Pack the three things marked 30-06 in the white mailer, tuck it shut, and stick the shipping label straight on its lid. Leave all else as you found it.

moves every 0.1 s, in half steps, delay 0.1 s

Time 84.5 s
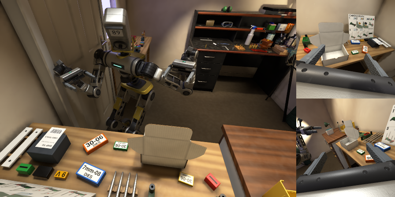C538 R421601407583507445444510418110e401658468 L534589399450529419416507554110e571642462

hold
R500496500 L500496500
R500484500e500484500 L500484500e500484500
R500468500e501468502 L500468500e498468501
R500456500e500456500 L500456500e500456500
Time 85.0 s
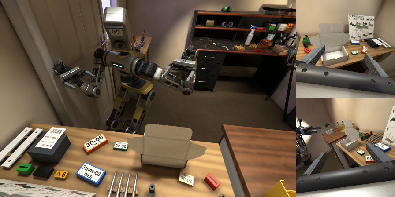C538 R421599407583507445444510418110e401657467 L534586399450529419416507554110e571641461

R500448500e496452495 L500448500e504448495
R500450500e498454497 L500450500e504450495
R500454500e499456498 L500454500e502454499
R500460500e501460502 L500460500e500460503
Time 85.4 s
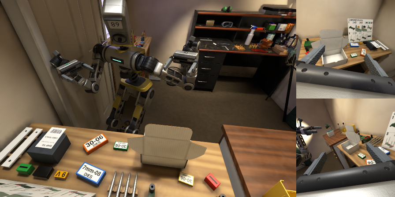C538 R421588407583507445444510418110e401647467 L534576399450529419416507554110e572630461

R500460500e500458500 L500460500e498460501
R500460500e501458502 L500460500e498460501
R500458500e501458502 L500458500e500458500
R500460500e501458502 L500458500e498458501
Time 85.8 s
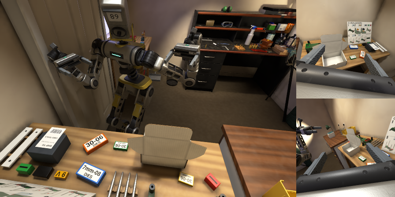C538 R421578407583507445444510418110e401635467 L534566399450529419416507554110e572619461

R500468500e504464505 L500468500e495466506
R500482500e504478505 L500482500e495482506
hold
hold
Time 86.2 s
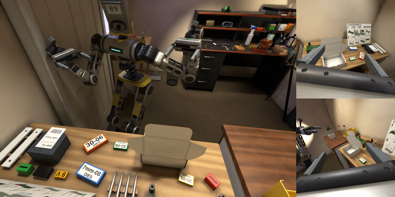C538 R421574407583507445444510418110e401630468 L534561399450529419416507554110e571615462

L500500500
hold
hold
Re488502504
Re472506509
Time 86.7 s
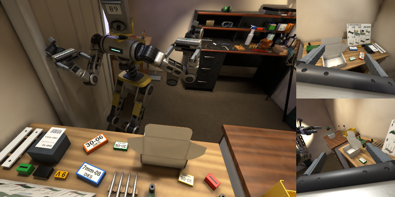C538 R421574407583507445444510418110e400631468 L534562399450529419416507554110e571615462

Re460506513
hold
hold
hold
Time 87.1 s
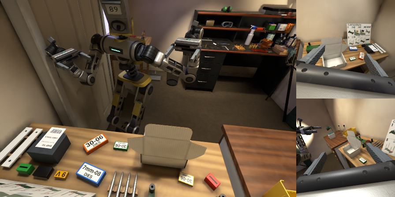C538 R421574407583507445444510418110e395631470 L534561399450529419416507554110e571615462

hold
hold
B500500509
B500500525
B500500540
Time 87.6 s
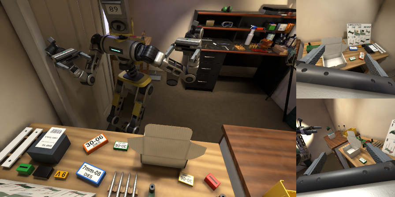C538 R422574407583507445445510417110e396632469 L534561399450529418416507554110e572615463

R503500500 L503500500 B500500545
B500500538
B500500521
hold
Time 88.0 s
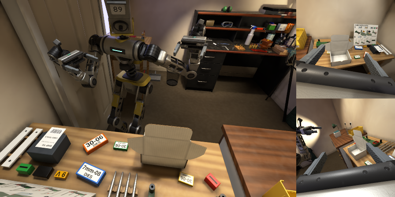C538 R434574403589507455455510411110e401632461 L547561409460529413410507544110e576615476

R497500500 L497500500
hold
hold
hold
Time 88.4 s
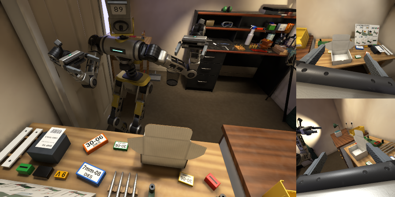C538 R435574402590507456456510411110e401632461 L547562409461529413410507543110e576615477

hold
L499498496
L497496490502500499500
L494492482505500496500
L491488475505502494500
L486486465505502494500
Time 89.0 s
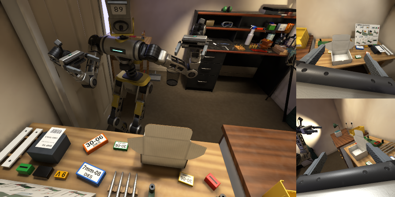C538 R435574402590507456456510411110e401632461 L547560407461532413410508543110e578610474

L480484457507502492500
L473484448511502491500
L465486438511502491500
L456490430511504489500
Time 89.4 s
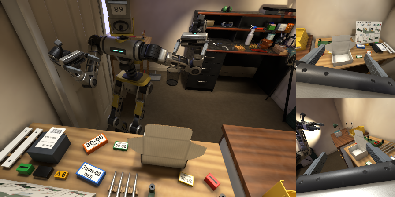C538 R435574402590507456456510411110e401632461 L542557397462539416411510545110e581599466

L446496423511504489500
L432504418513506487500
L423516416516506488500
L411526414516506488500
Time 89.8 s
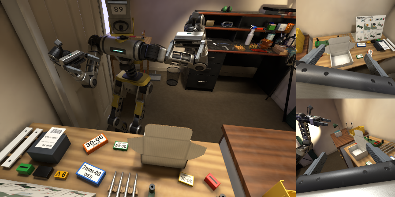C538 R435574402590507456456510411110e401632461 L532557382462549421414513549110e581589455

L401540414516506488500
L392554419517508489500
L386568426517510489500
L380582436518510491500e437492408
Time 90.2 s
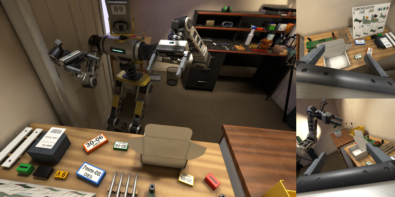C538 R435574402590507456456510411110e401632461 L508567362463563432418513556110e571577431

L376592447518510491500
L376604459518508491500
L378606473517508492500
L383610486515510493500e423532438
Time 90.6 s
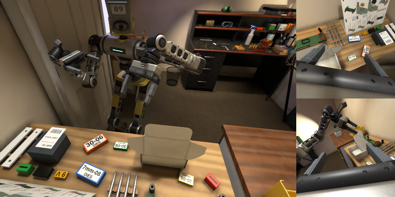C538 R435574402590507456456510411110e401631461 L485584352464574443423511563110e559578417

L390610498516510495500e424540450
L398606508515508496500e428542459
L407596516512508496500e433542468
L417588523512508496500e439542476
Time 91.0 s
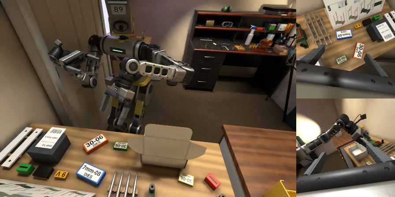C538 R435574402590507456456510411110e401632461 L461607351464581455428506569110e543585405

L428578525512506499500e447538483
L441566525509504498500e456530488
L454552523507504500500e464524492
L468536517504504499500e475522497
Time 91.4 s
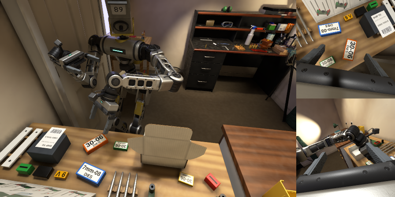C538 R435574402590507456456510411110e401631461 L444626356464586464431502573110e530594401

L481522512503502500500
L492510506
hold
hold
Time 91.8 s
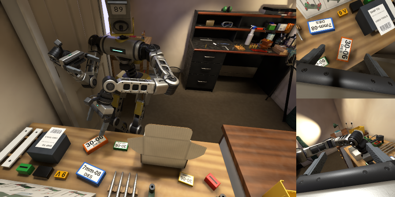C538 R435574402590507456456510411110e401632461 L441630358463586466432500573110e528596401

L500524500500500500469
L500548500
L502560499502502499500
L502552499
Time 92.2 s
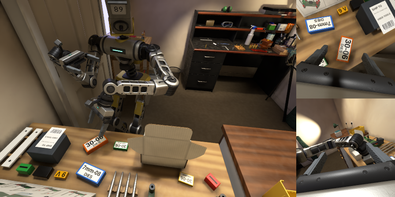C538 R435574402590507456456510411110e401632461 L441635359463587466432500573081e528599401

L500534500
hold
hold
hold
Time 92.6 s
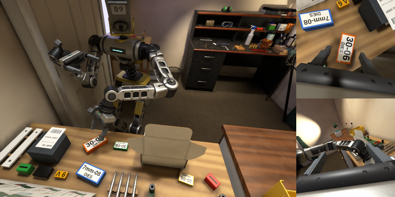C538 R435574402590507456456510411110e401632461 L441642358463587467433500574079e528602402

L492522499
L484546495
L481556492
L487550490
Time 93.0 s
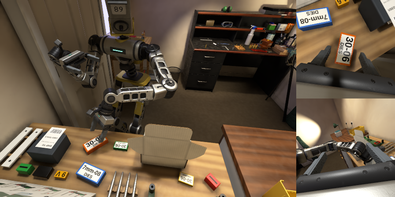C538 R435574402590507456456510411110e401632461 L439647358463587467433500574079e526604402

L491540492
L492530493
L494518495
L498512497
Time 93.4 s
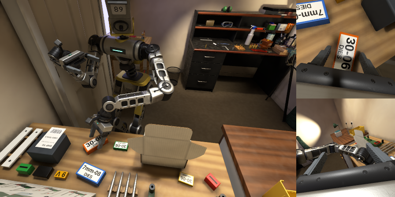C538 R435574402590507456456510411110e401632461 L436656356463587467433500574079e523608403

hold
hold
L500500500500500500470
hold
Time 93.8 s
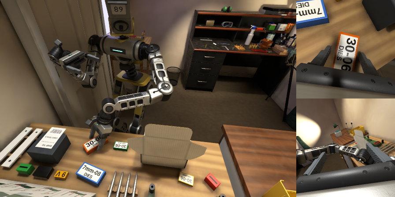C538 R435574402590507456456510411110e401632461 L436657356463587467433500574079e523608403

hold
hold
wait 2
L506480505500506500500
L515458509500512500500
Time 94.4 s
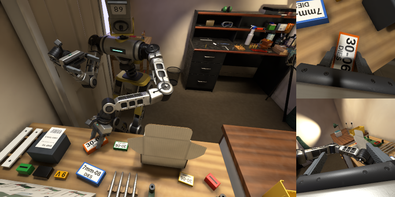C538 R435574402590507456456510411110e401632461 L436657356463587467433500574055e524608403

L533432507498520501500
L554424509500526500500
L580430499500528500500
L594444491500528500500
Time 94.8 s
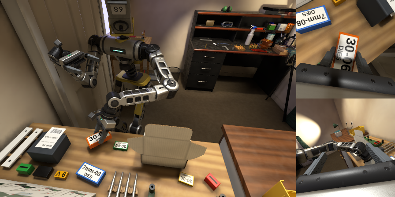C538 R435574402590507456456510411110e401632461 L443646358459587472443500582055e531603403

L605452485498530501500
L607456486498530501500
L609466484500530500500
L609474484500528500500
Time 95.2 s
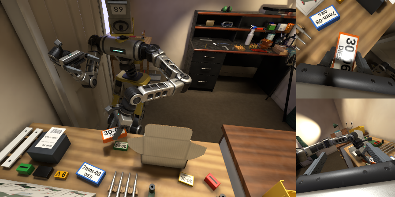C538 R435574402590507456456510411110e401632461 L464636355454587481462500593055e547597409

L612480485500528500500
L613486486500530500500
L613492486500530500500
L612498485500530500500
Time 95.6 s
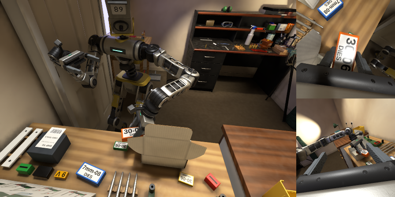C538 R435574402590507456456510411110e401632461 L491632352451587493486500599055e558593416

L612502485500530500500
L610504486500528500500
L590504489498522501500
L564502491497516500500
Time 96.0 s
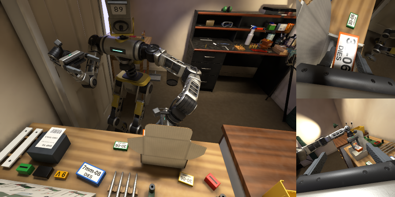C538 R435574402590507456456510411110e401632461 L512633350450587503504499600055e559592417

L532500496499510498500
hold
L500498500
hold
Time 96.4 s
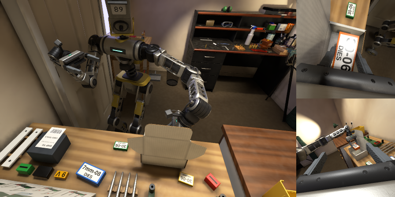C538 R435574402590507456456510411110e401632461 L521633348450587506512500599055e558592416

L500502500
L501526504
L502552506
L502566506
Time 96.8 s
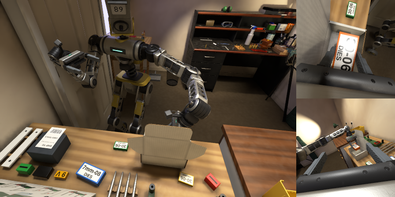C538 R435574402590507456456510411110e401632461 L521635349451587506512500599055e558593417

L500564503
L501558502
L501550502
L500538500
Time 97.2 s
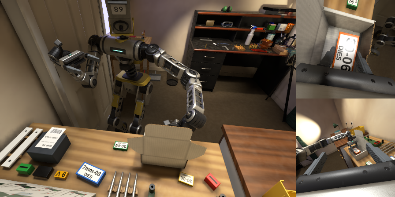C538 R435574402590507456456510411110e401632461 L521651349450587506512500599055e558598417

L500526500e495502494
L500514500
L500506500500500500514
hold
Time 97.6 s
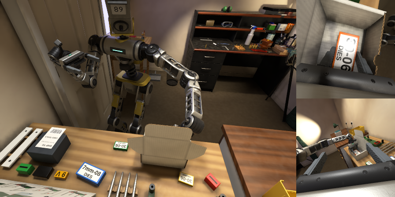C538 R435574402590507456456510411110e401632461 L521656349450587506512500599055e557598417

L501500502
hold
hold
hold
R500476500500500500460e480486490 L500480500
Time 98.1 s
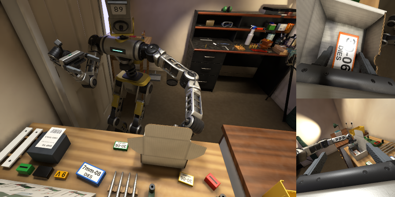C538 R435574402590507456456510411110e401632461 L521656349450587506512500599069e557598417

R500452500500500500460e464470480 L500456500
R500440500500500500460e468460474 L500430500
R500444500500500500489e483460475 L495418504500502500500
R501464502 L481416515500506503500
